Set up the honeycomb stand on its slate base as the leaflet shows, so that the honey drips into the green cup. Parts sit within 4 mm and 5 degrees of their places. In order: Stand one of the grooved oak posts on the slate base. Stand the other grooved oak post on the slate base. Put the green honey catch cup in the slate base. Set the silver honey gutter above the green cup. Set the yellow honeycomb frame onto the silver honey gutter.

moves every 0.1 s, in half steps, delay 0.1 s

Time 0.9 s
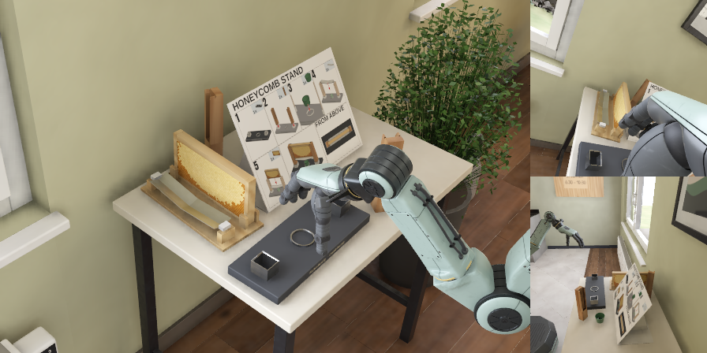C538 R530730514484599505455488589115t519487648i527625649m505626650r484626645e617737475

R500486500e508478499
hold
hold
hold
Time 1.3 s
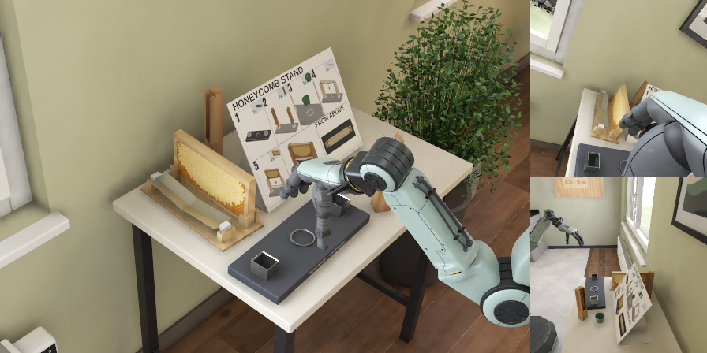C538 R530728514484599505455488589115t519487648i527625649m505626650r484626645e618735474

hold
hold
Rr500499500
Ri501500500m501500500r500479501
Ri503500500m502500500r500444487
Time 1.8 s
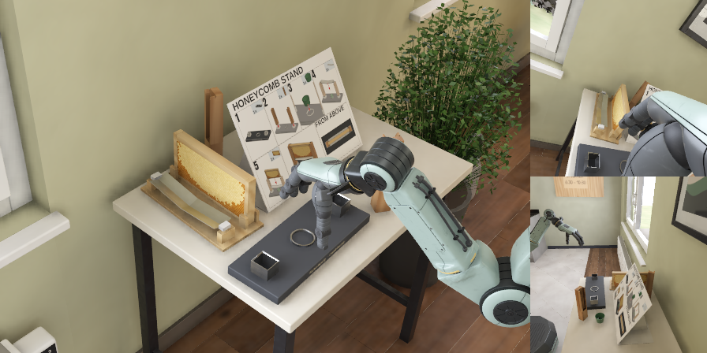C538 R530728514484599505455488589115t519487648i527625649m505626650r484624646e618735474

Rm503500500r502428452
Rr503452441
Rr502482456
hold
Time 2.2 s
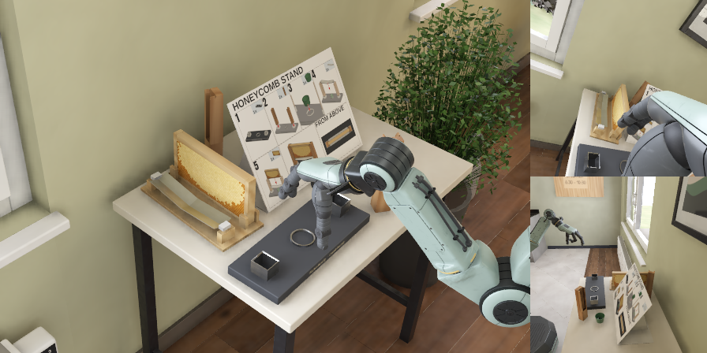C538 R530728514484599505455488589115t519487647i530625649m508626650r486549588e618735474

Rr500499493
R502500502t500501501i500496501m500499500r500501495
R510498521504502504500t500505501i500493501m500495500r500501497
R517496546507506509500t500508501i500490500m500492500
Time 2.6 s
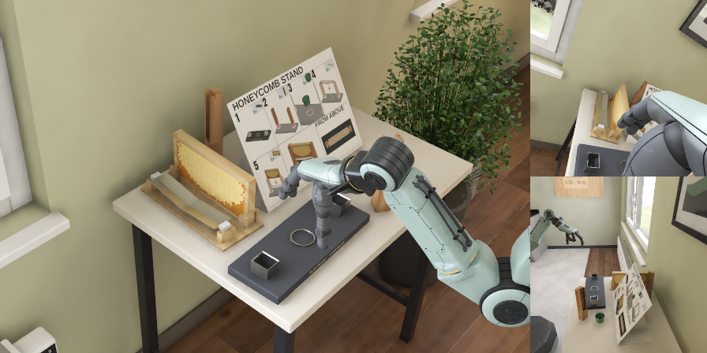C538 R530728515484599505456488589115t519487648i530622650m508625650r486548580e618735474

R528496574510508515500t500510501i501490500m500490500
R536496597514508520500t500510501i501490500m500490500
R540498607516508520500i500490500m500489500
R540500611516508520500t500504498i500490500m500489500
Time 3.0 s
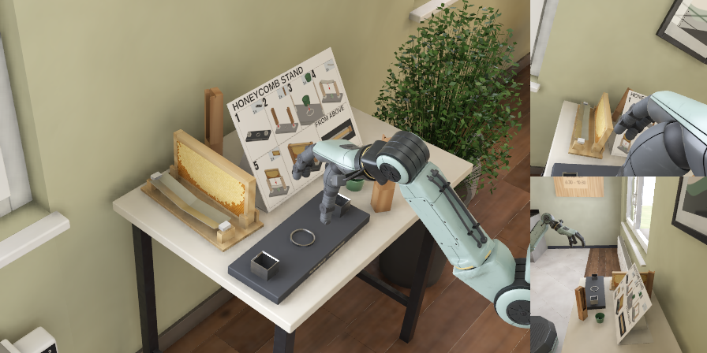C538 R536727533473595515463476590091t520500651i531608650m508612650r486548580e626737476

R538500611514508518500t500503498i500490500m500489500
R538502611513508513500t500506499i500495500m500490500
R538504613507508509500t500509500i500495500m500495500
R538502615504508504500t500510500m500496500
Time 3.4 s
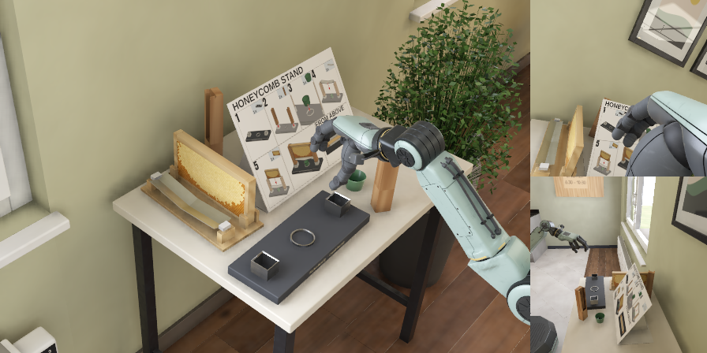C538 R544727558464590524471464589073t520506649i531598650m508599650r486548580e634738478

R538502615500508502500t500503500i500498500
R538502615496508498500t500511500i499494500m500492499r500500498
R538500615492506495500t500502500i500500499m500499500r501500500
R540498615491506493500t500502500i500500499m500499500
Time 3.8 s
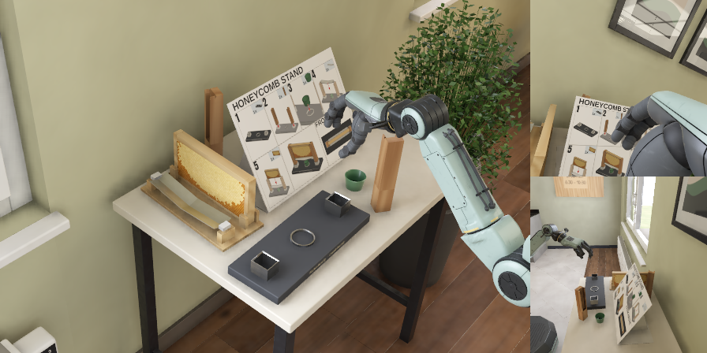C538 R552728584465591523475467591057t520517649i530593650m508593649r486548579e631736487

R540498615487506491500i500503500m500503500r500500501
R540496613485504488500m500502500
R542496613483504488500
R543496616483504488500
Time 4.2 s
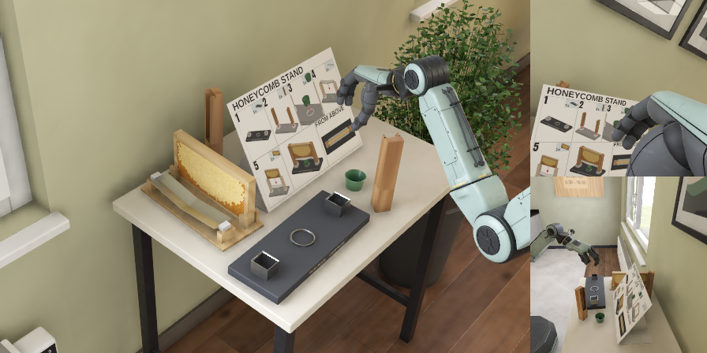C538 R561728609472595514476479595060t520516649i530596650m508595650r487548580e625729507

R544494614483504490500
R546494612485504490500
R545494606489504491500
R539494599491504493500
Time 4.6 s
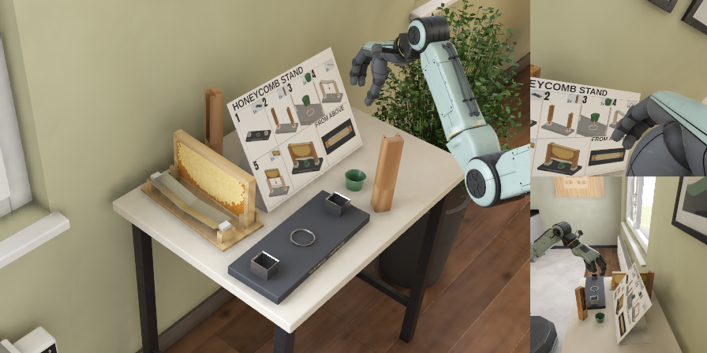C538 R572727633480598501477494597060t520516649i530596650m508596650r487548580e622715530

R534494588492502495500
R530494576496502498500
R522496555
R511498529502502498500
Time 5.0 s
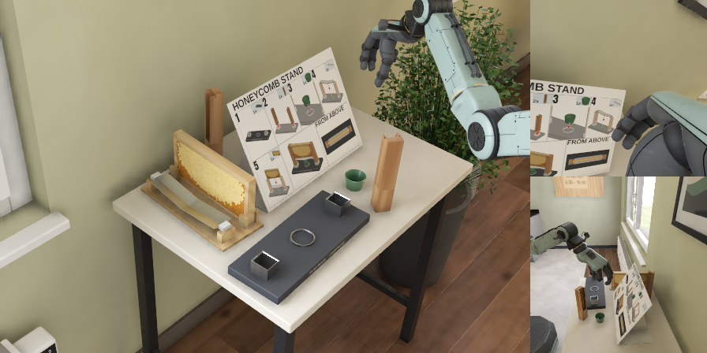C538 R579727651483598495478501598060t520516649i530596650m508596650r487548580e623699546

R503498512
hold
hold
hold
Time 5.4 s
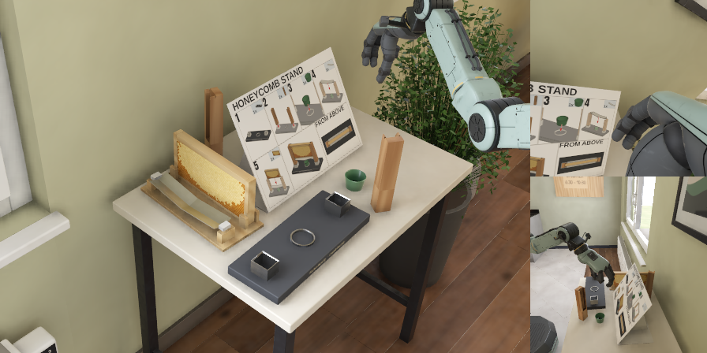C538 R580726654483599496479500598060t520516649i530596650m508596650r487548580e624696549

hold
B500500504
B500500516
B500500531
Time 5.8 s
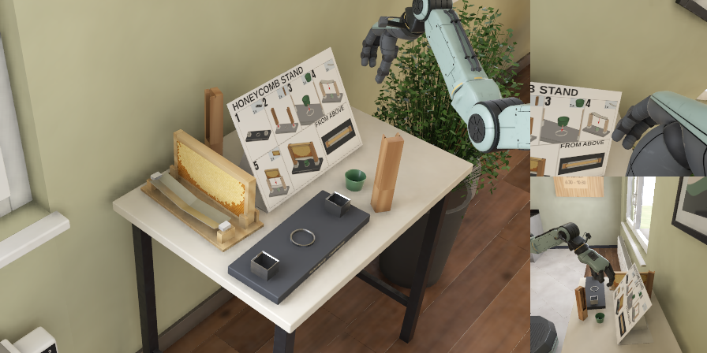C538 R578726654483599496478500598060t520516649i530596650m508596650r487548580e623696549

R494500497 B500500542
B500500549
R496500498500500500500 B500500551
B500500547
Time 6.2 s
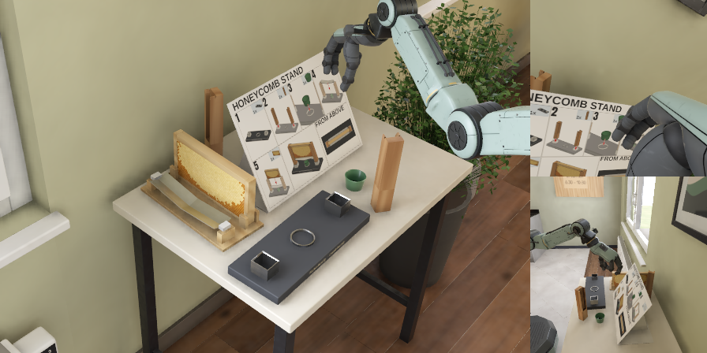C538 R548726638484599494463500593060t520516649i530596650m508596650r487548580e609696541

B500500538
B500500526
R504500502 B500500512
R506500503 B505500502
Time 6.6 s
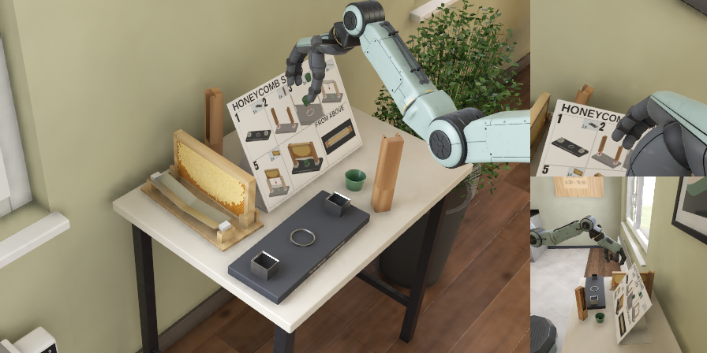C538 R533726628485599493456500590060t520516649i530596650m508596650r487548580e602696537

B515500499
B526500499
R492506503 B536500499
B545500500
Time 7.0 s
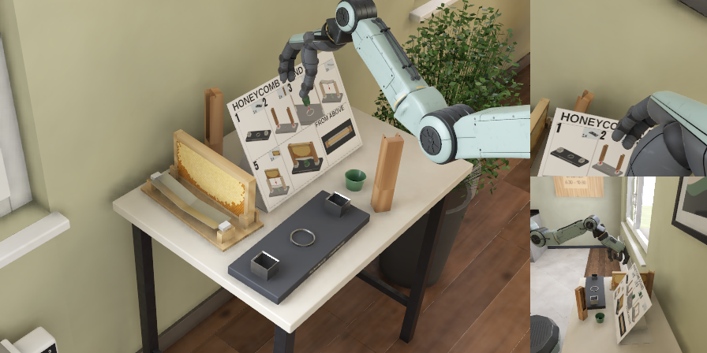C538 R525726633484598493456500590060t520516649i530596650m508596650r487548580e593697542

B551500500
B554500500
B555500500
B554500500
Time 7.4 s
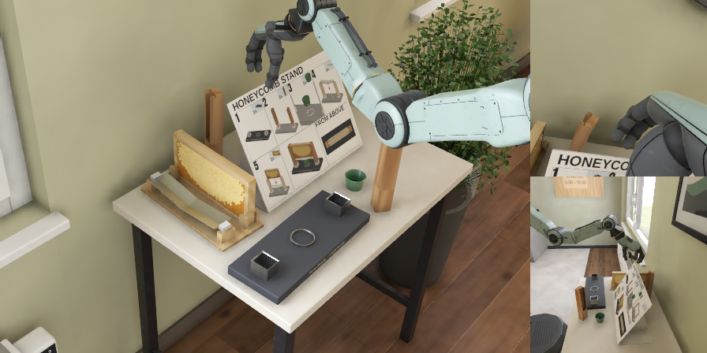C538 R507726644484598492456500590060t520516649i530596650m508596650r487548580e578697551

B550500500
B544500501
B536500501
B526500500
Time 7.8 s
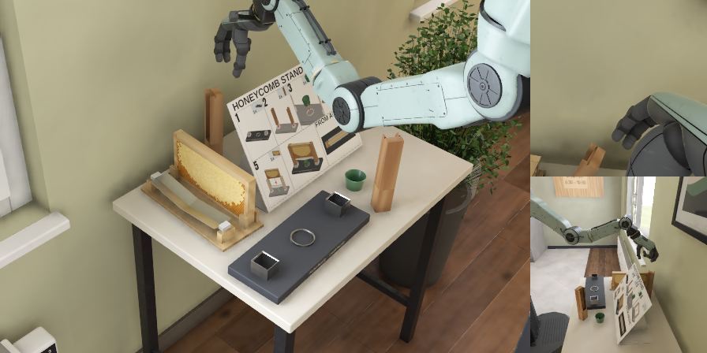C538 R488727655485599492456500590060t520516649i530596650m508596650r487548580e558696562

B515500500
hold
hold
hold
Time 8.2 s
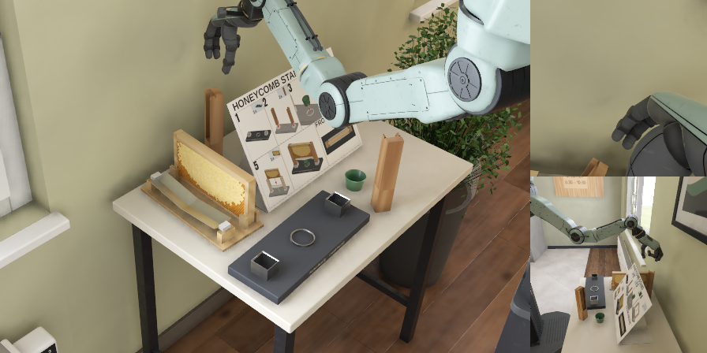C538 R483726658485599492456500590060t520516649i530596650m508596650r487548580e552696566

hold
hold
hold
hold
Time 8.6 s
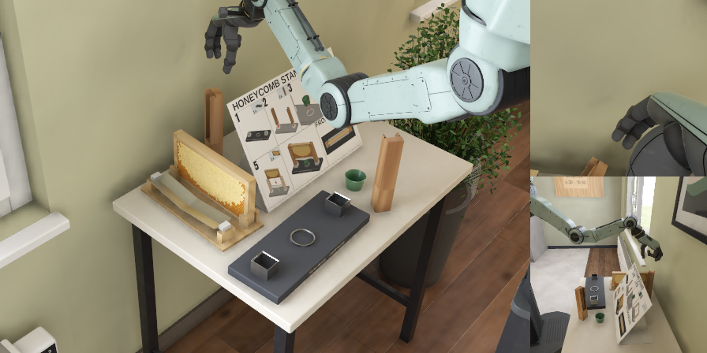C538 R483727658484598492456500590060t520516649i530596650m508596650r487548580e552697566

hold
R500510502
R497524506
R495542509
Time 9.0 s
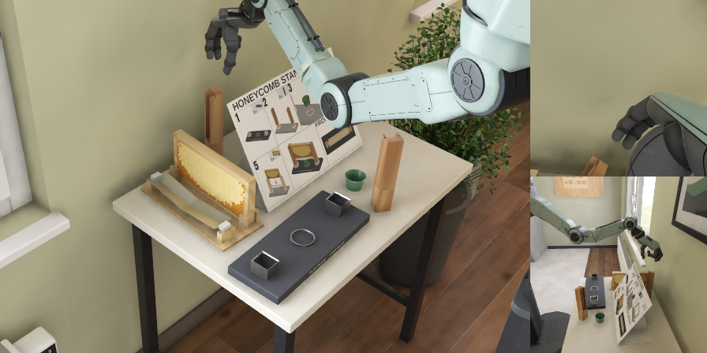C538 R483728658484598492456500590060t520516649i530596650m508596650r487548580e552696566

R494554513
R494558513
R494556513
R493558509
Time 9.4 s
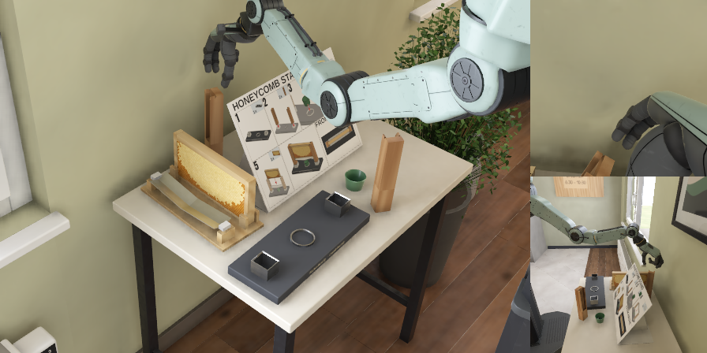C538 R482742661485598492455501589060t520516649i530596650m508596650r487548580e551695567

R491558507
R492560503
R492556499t500502500i500498500m500498500
R494542497t500505500i500495500m500495500
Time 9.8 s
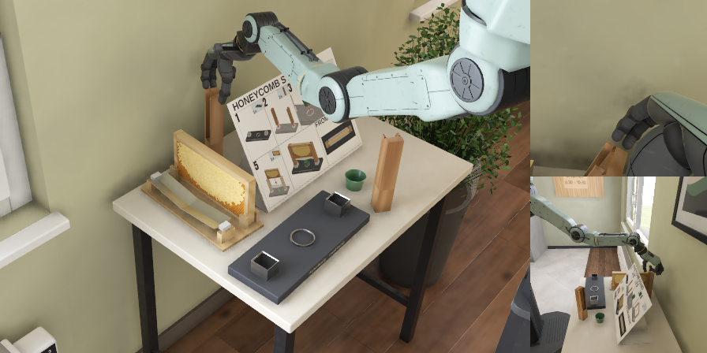C538 R480753662485598492455501590060t520516649i530596650m508596650r487548580e551694568

R496524498t500508500i500497500m500497500r500500499
R498510498t500501500i500499500r500499500
Rt499500500i501500500r500500501
Rt500510498i500494499m500494499r500500498
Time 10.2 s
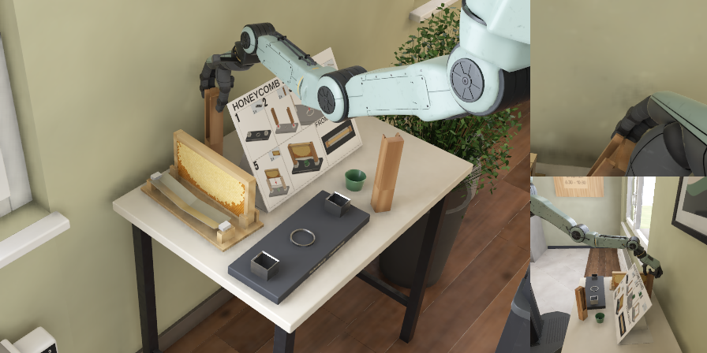C538 R479758662484598492456500590052t520521649i530592650m508592650r487548580e550694568

Rt500501500i500499500m500499500r500501500
hold
R500502502r500500501
R498502504t500501500i500499500m500499500
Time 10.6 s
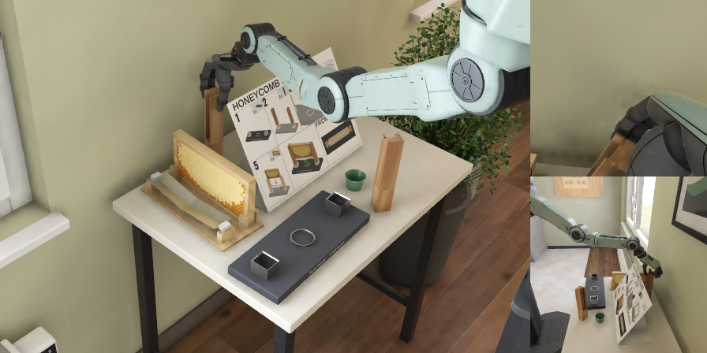C538 R479758662484598492456500590049t519523649i531591650m508591650r487549580e550694567

Rt500505500i500495500m500495500
Rt500509500i500491500m500491500
Rt500504500i500490500m500490500
Rt500499500i500501500m500501500
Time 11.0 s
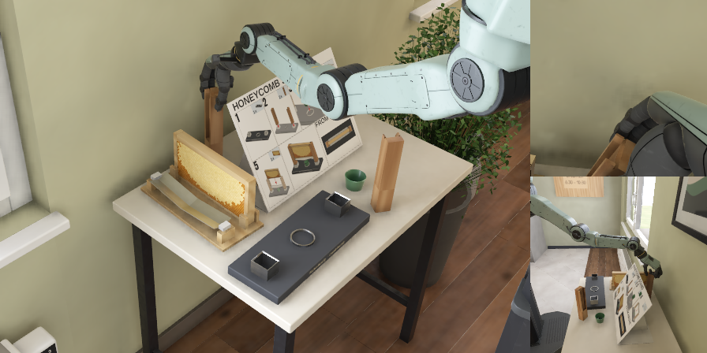C538 R479758662484598492456500590039t519527649i531585650m508585650r487548580e550693568

Rt501512497i499497499m500498498r500500499
Rt502526494i499492498m499493497r500500496
Rt503532490i499485496m499486495
R500498500t503529491r500500496
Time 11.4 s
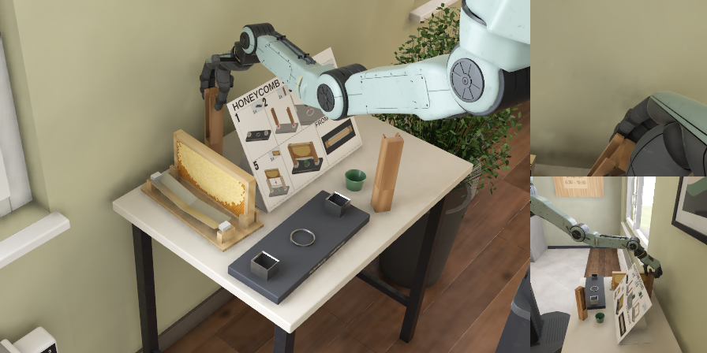C538 R479758662484598492456500590037t519529648i531585650m508585649r487549577e550693568

R500486500t503530491i498483496m500484495r500500497
R500472500r500500497
R500458500r500501497
R502450498
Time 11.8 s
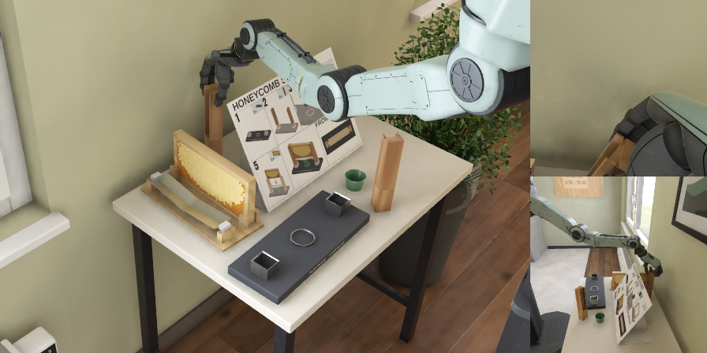C538 R479753662484598492456500590036t519529648i531584650m509584649r487549572e550694568

R500458498r500501497
R500476500
R500490500r500501497
hold
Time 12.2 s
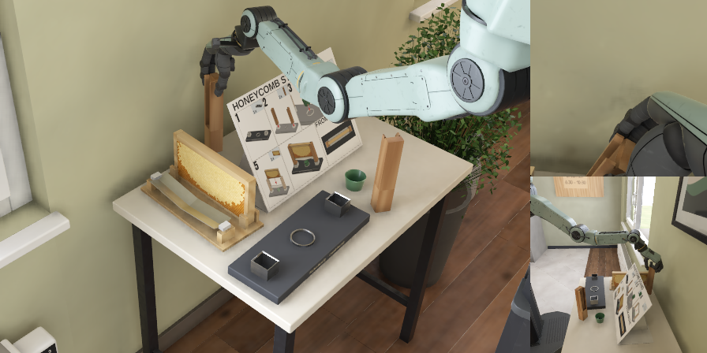C538 R479747662484598492456500590036t519529648i531584650m509584649r487550569e550694567

hold
R500482500r500501499
R502462500
R508432499502498500500
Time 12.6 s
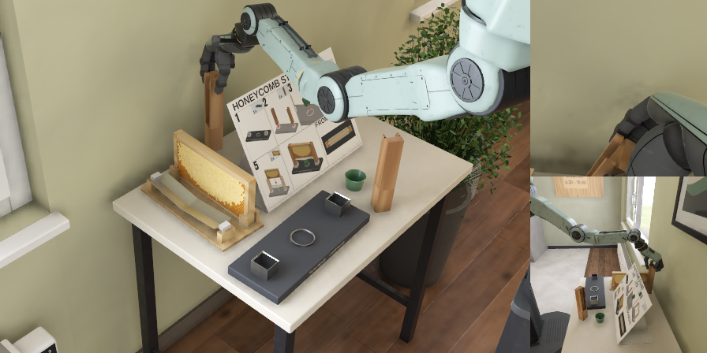C538 R479745662484598492456500590036t519529648i531584650m509584649r487551568e550694568

R514408498502496500500
R523390496502496502500
R529384495502494502500
R533384492504494500500
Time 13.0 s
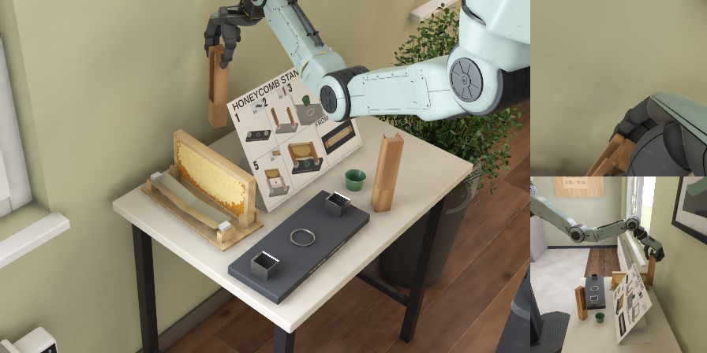C538 R483724662483598494454497589036t519529648i531584650m509584649r487551567e551694568

R539386490506494503500
R546390487506492503500
R552392482506490503500
R565402473506490503500
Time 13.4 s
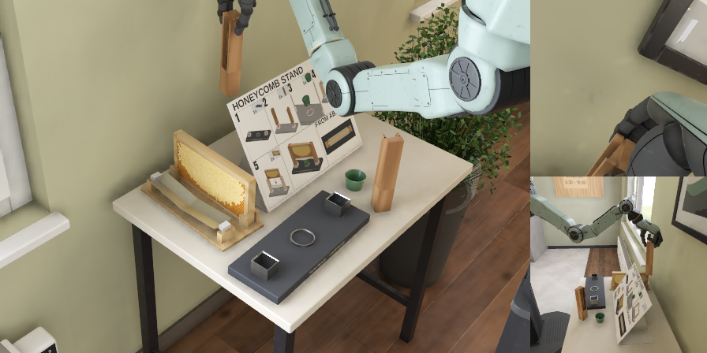C538 R494696659481598499449491585036t520529648i530584650m509584649r487551567e556692572

R578422464506488505500
R588456451504486504500
R595490440502484502500
R592526436498484500500
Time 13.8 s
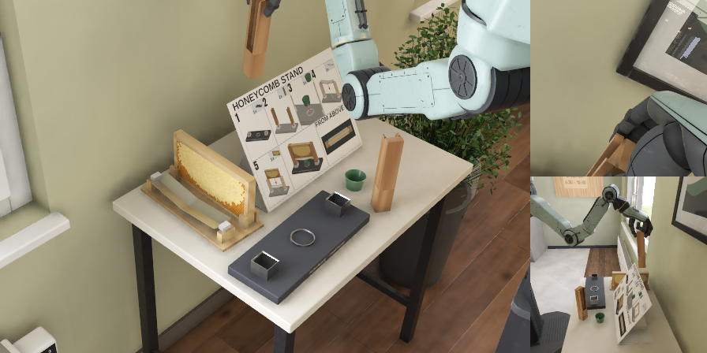C538 R510686650478598502442485580036t520529648i530584650m509584650r487551567e563696573

R583550437496486498500
R575566438494488495500
R571574439492488495500
R567578439492488495500
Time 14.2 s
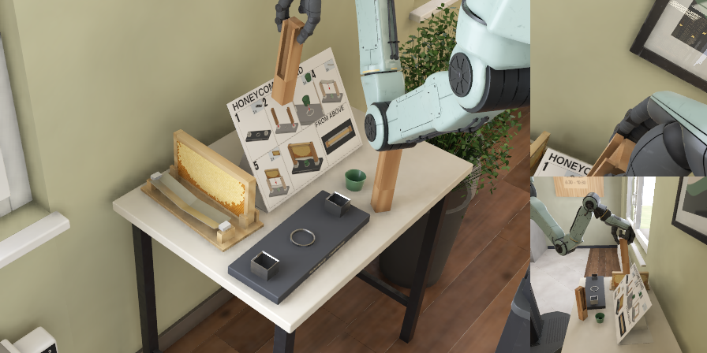C538 R528697636479598499435487574036t520529648i530584650m509584650r487551567e576709565

R565580441492490495500
R563582443492492495500
R563586443492492495500
R561586442492490495500
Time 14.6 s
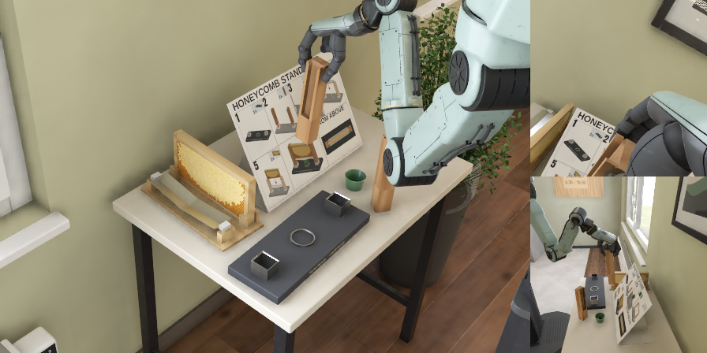C538 R544718622483598493429493570036t520529648i530584650m509584650r487551567e587724547

R561584444494490495500
R558580446494492495500
R550574451494492495500
R536558466496494496500
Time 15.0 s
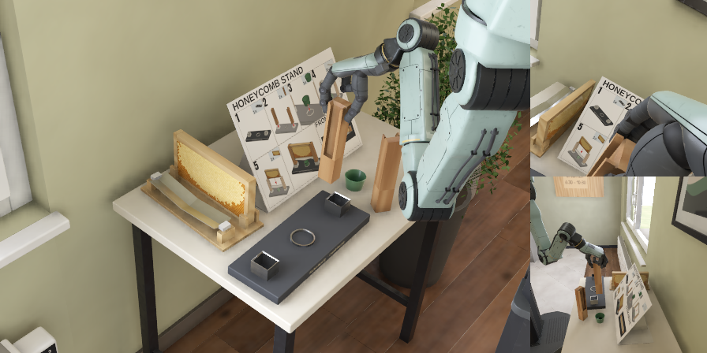C538 R556734611486598489425497566036t520529648i530584650m509584650r487551567e592731535

R523540478496496498500
R511520491
R502504498
hold
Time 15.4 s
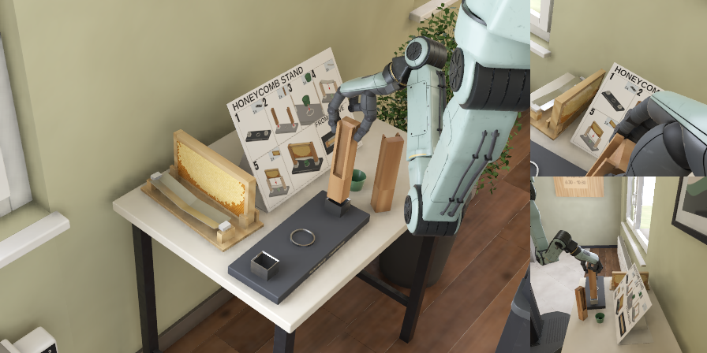C538 R560742607488598487423499564036t519529648i530584650m509584650r487551567e594734527

hold
hold
hold
R498502500500498498500
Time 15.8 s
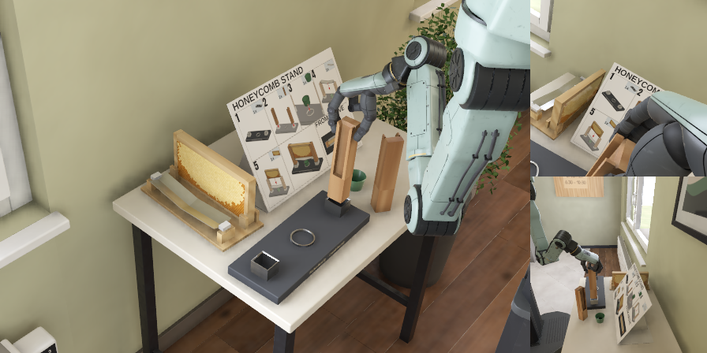C538 R560741607488598487423499564036t519529648i530584650m509584650r487551567e594734527

R498506500
R500508500
R500510500
R500510500
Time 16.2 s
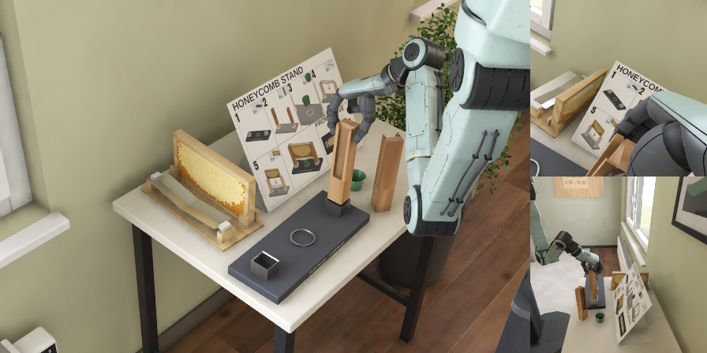C538 R560743607489598487422500563036t519529648i530584650m509584650r487551567e594734526

R500510498
R500510498
R500510500
R500510500
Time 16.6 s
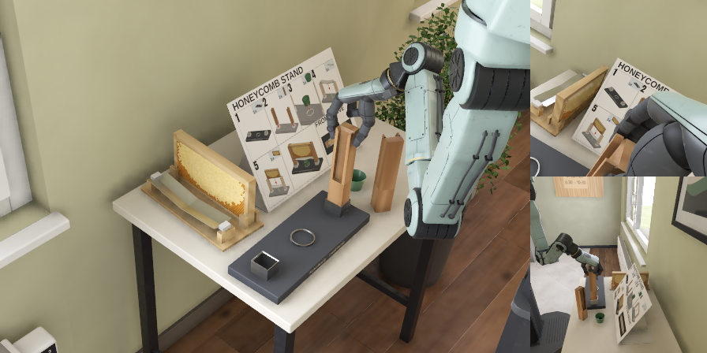C538 R560746607489598487422500563036t519529648i530584650m509584649r487551567e594734525

R500510500
R500510500
R500510500
R500510498
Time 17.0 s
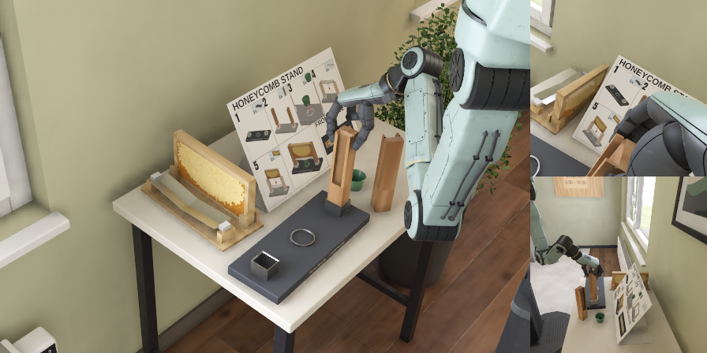C538 R560749607489598487422500563036t519529648i530584650m509584649r487551567e594735524

R500508498502500500500
R500508500
R500510500
R500510500
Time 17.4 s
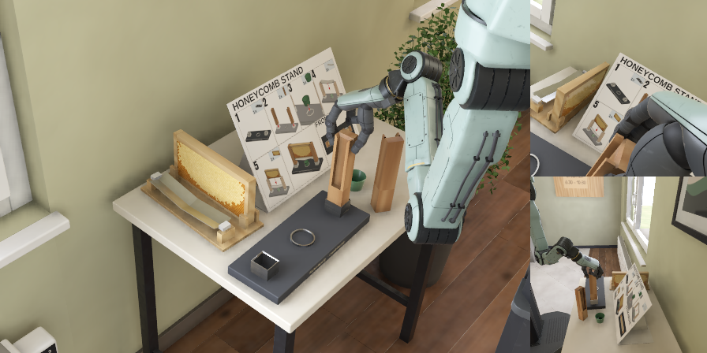C538 R560751607489599488422499563036t520529648i530584650m509584650r487551567e594735523

R500510500
R500508500
hold
hold
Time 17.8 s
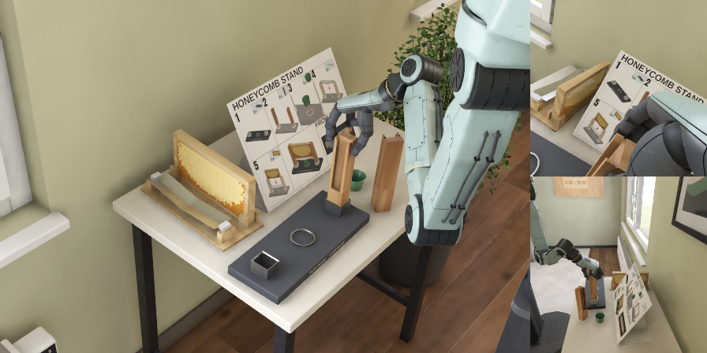C538 R560752607489599488422499563036t520529648i530584650m509584649r487551567e594735522

R500500500
hold
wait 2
R500498500
hold
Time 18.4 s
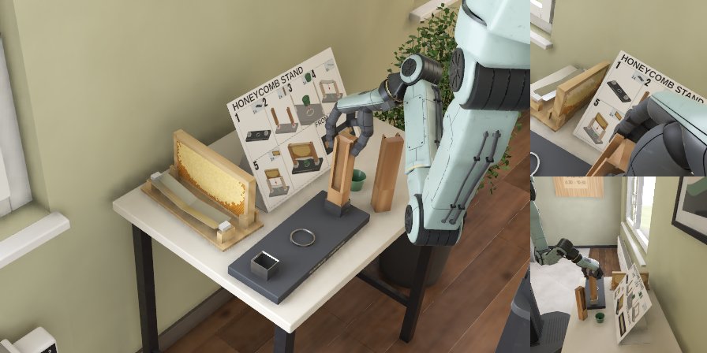C538 R560752607489599488422499563036t520529648i530584650m509584650r487551567e594735522

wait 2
R500500500t503523494i499488497m499488496
Rt501508498i500496499m500496499
Rt500499500i500501500m500501500
hold
Ri500501500m500501500
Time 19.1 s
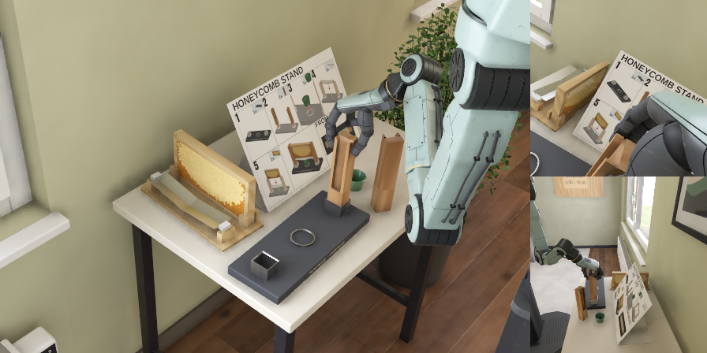C538 R560752607489599488422499563039t520527649i531586650m509586650r487551567e594735522

Rt500500499i500501500m500501500
Rt500498500i500503500m500503500
Rt500493500i500506500m500506500r500499503
Ri500504500m500504500r500499506
Rt500497500i500501500m500501500r500499506
Rr500499507
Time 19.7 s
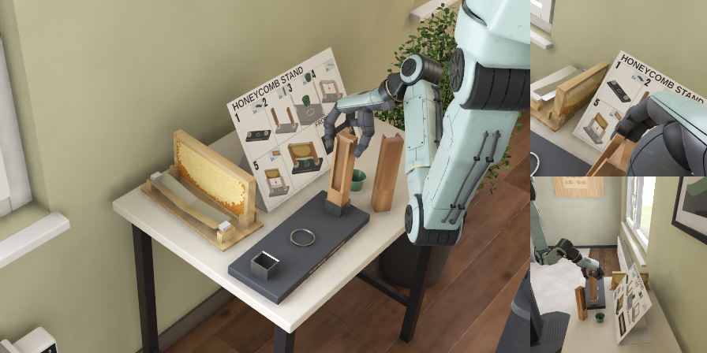C538 R560752607489599488422499563051t519521648i531591650m509591650r487550572e594735522

Rr500499506
Rr500499505
hold
hold
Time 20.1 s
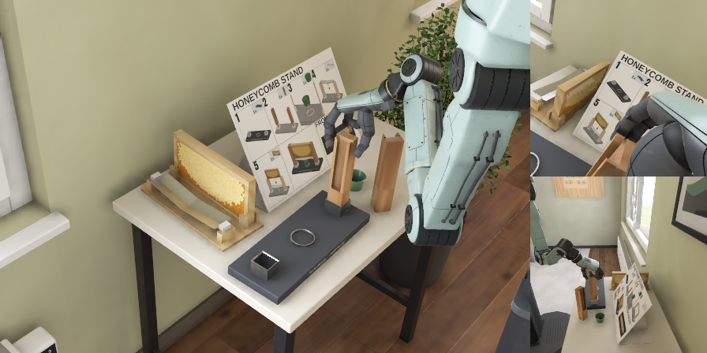C538 R560752607489599488422499563050t519521648i531591650m509591650r487549579e594735522

R502486500t500497500i500504500m500504500
R504470502t500495500i500505500m500505500
R508454503504496496500
R516448502511490495500
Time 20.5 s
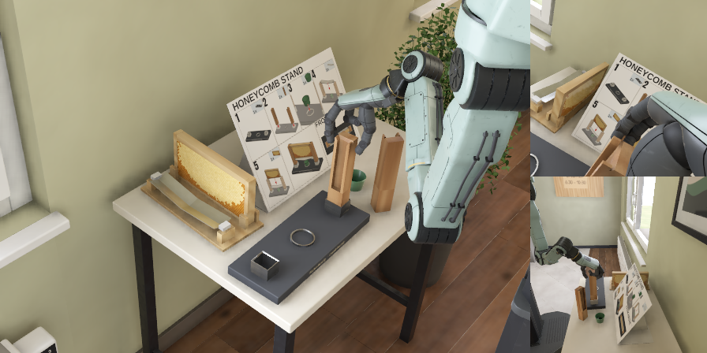C538 R560749607489599488422499563056t519519648i531594650m509594650r487549580e594735523

R529448493523482492500
R544456485537474490500
R550466481543472493500
R552476482543472495500
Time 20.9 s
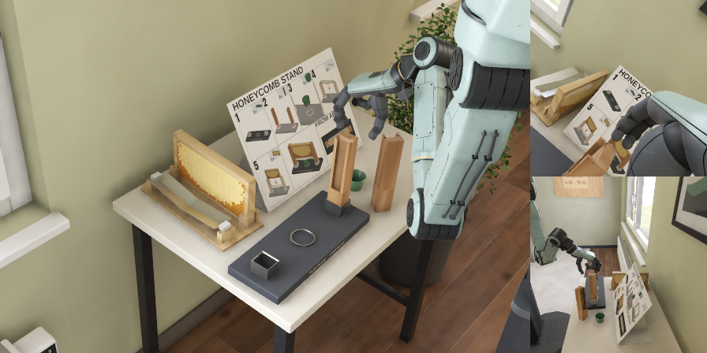C538 R567738607495600505414493551060t519517648i531595650m509596650r487549580e595735524

R552488484541470494500
R552500488537468494500
R551510492533466494500
R549518493529466491500
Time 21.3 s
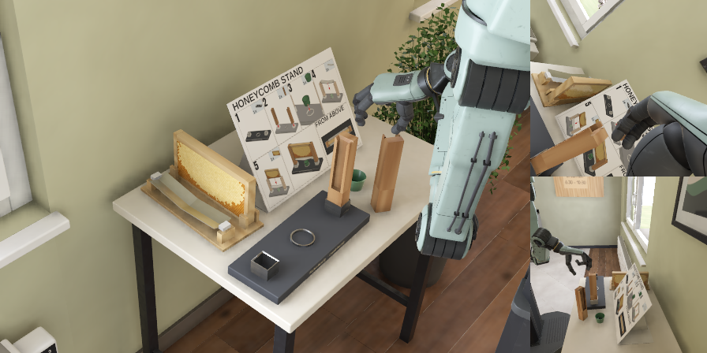C538 R579734604493593536405483526060t519517648i531595650m509596650r487549580e598737514

R545528497523464489500
R542536505520462484500
R535542512516464480500
R525542515514468481500
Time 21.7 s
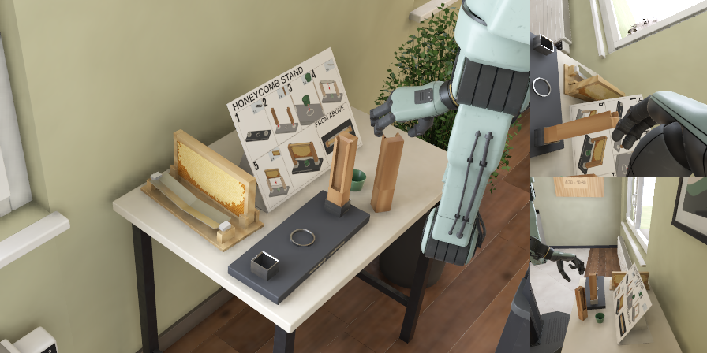C538 R589740604488585552401489495060t519517648i531595650m509596650r487549580e601737513

R515532512511478487500
R505520509507488495500
R500510504502494498500
hold
